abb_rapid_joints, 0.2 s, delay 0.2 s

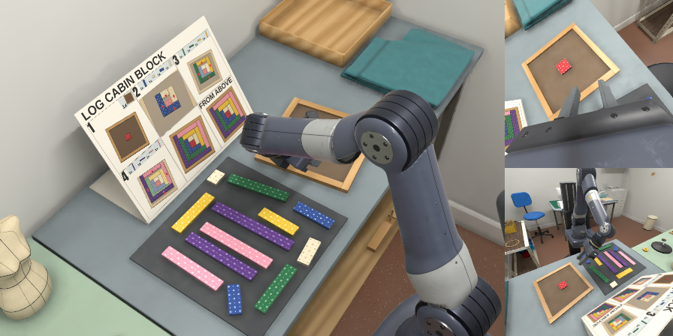R joints 3 36 85 -43 71 -64, 500 -168 100, -10 -64 -76, -98 18 -1, 37. Torso joints 398. Base. Camera 9 586 1083, 43 -49 -75, -76 -64 -2
MoveAbsJ [3.2,35.8,84.5,-43.1,71.1,-64.0], vmax, fine, tool0;
g_MoveTo 37.2;
Set_torso [397.8];
Set_base [0.0,0.0,0.0];

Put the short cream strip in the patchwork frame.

MoveAbsJ [-5.2,45.9,69.6,-44.5,76.1,-69.0], vmax, fine, tool0;
Set_base [-0.1,-0.1,0.0];
